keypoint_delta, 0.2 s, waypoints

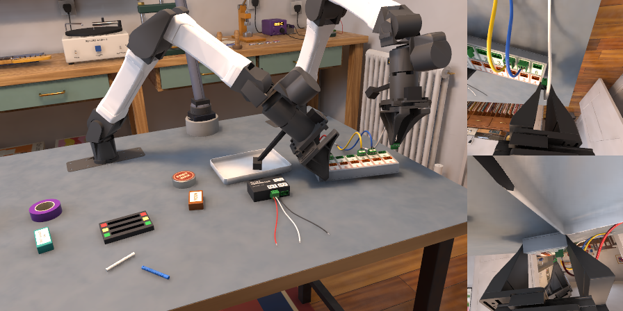R 176 415 826, 72 69 4, -5 0 100, 70. L 349 360 844, -1 94 -34, 100 3 6, 14. Camera 431, -2 41 91, 100 5 0

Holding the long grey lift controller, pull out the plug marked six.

R500500500500500510501500490 L473513499508499507528504510
